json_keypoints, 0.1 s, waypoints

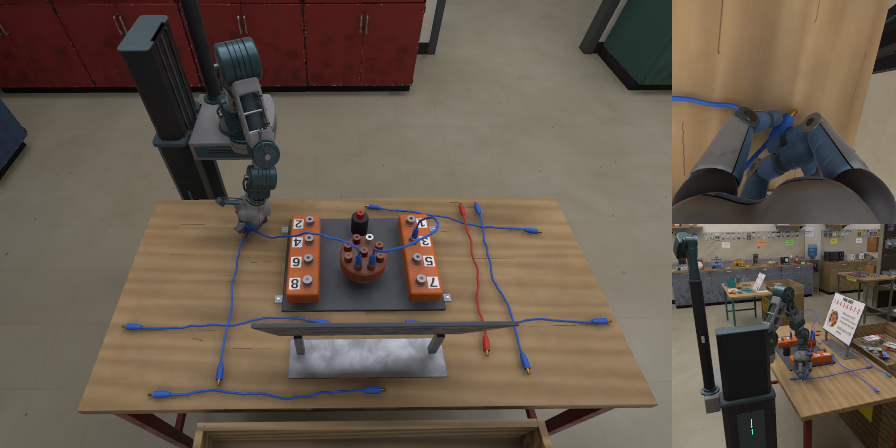R 116 -377 22, -32 11 -94, 54 83 -8, 9, tips 0 -16 159, -15 0 130, 0 12 154, 23 0 97. Base. Camera 390 -1143 990, 1 62 -78, 100 -1 0
{"arm": {"points": [154.8, -391.2, 134.9, 108.3, -389.7, 23.3, 124.3, -365.3, 20.8], "thumb": [0.0, -16.2, 159.4], "index": [-14.8, 0.0, 129.7], "middle": [0.0, 12.0, 154.2], "ring": [22.7, 0.0, 97.0]}, "base": [0.0, 0.0, 0.000]}

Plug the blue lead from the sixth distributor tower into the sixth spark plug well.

{"arm": {"points": [155.3, -390.8, 140.8, 111.6, -385.2, 28.8, 122.5, -368.5, 27.1], "thumb": [0.0, -0.8, 152.0], "index": [-17.2, 0.0, 127.1], "middle": [0.0, -4.2, 144.1], "ring": [23.5, 0.0, 99.4]}}
